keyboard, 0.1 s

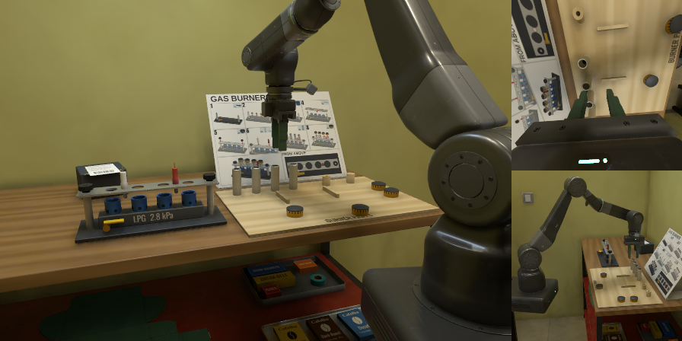R 61 183 1018, 0 100 0, 30 0 -95, 36. Base. Camera 325, 0 24 97, 100 1 0

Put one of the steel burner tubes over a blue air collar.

> d11 f5 w11
